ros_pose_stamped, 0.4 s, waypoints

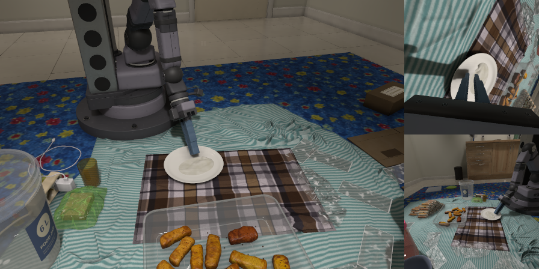R 186 -410 36, 13 -54 -83, 20 -80 56, 15. Camera 13 -1181 623, 21 81 -55, 97 -25 0
pose: {position: {x: 0.1858, y: -0.4104, z: 0.0359}, orientation: {x: 0.949, y: 0.116, z: 0.035, w: 0.291}}
gripper: {position: 0.0147}

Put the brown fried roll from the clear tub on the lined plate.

pose: {position: {x: 0.1845, y: -0.4069, z: 0.0489}, orientation: {x: 0.949, y: 0.116, z: 0.035, w: 0.290}}
gripper: {position: 0.0192}
